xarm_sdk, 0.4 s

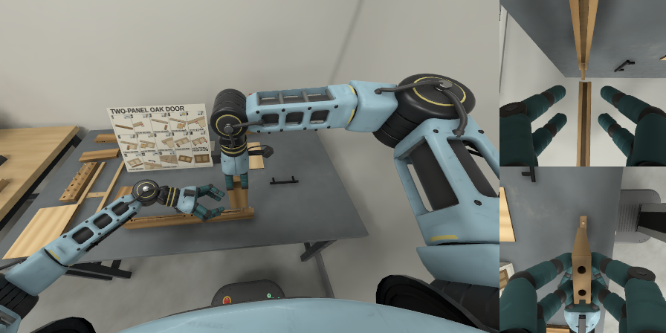R 399 1 270, 1 0 -100, -100 0 -1, 12, tips 19 -15 130, 19 13 131, -19 13 131, -19 -15 131. L 400 72 137, -1 -89 -46, 100 -2 0, 37, tips 18 27 131, 19 -27 131, -19 -27 131, -19 27 131. Base. Camera 129 -7 668, 62 -7 -78, -10 -99 0
right.set_servo_cartesian([398.5, 0.5, 269.9, -179.4, 0.1, -89.8])
right.set_gripper_position(91)
right.move_thumb(18.6, -15.2, 129.6)
right.move_index(18.6, 13.0, 130.5)
right.move_middle(-18.6, 13.2, 130.6)
right.move_ring(-18.6, -15.1, 131.0)
left.set_servo_cartesian([399.8, 72.4, 136.8, 179.8, 62.4, 88.8])
left.set_gripper_position(285)
left.move_thumb(18.4, 27.0, 130.9)
left.move_index(18.6, -26.6, 131.3)
left.move_middle(-18.6, -27.0, 130.9)
left.move_ring(-18.6, 26.7, 131.3)
base.move(0.0, 0.0, 0.0)

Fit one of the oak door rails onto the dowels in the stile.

right.set_servo_cartesian([398.2, -3.4, 270.3, -180.0, 0.0, -90.2])
right.set_gripper_position(0)
right.move_thumb(18.6, 10.7, 115.7)
right.move_index(18.6, -26.4, 102.7)
right.move_middle(-18.6, -25.3, 102.9)
right.move_ring(-18.6, 25.4, 103.1)
left.set_servo_cartesian([399.2, 69.7, 134.3, 180.0, 61.2, 89.1])
left.set_gripper_position(288)
left.move_thumb(18.4, 26.7, 131.3)
left.move_index(18.6, -27.0, 131.4)
left.move_middle(-18.6, -27.0, 131.5)
left.move_ring(-18.6, 27.1, 131.4)
base.move(0.1, 0.0, 0.0)
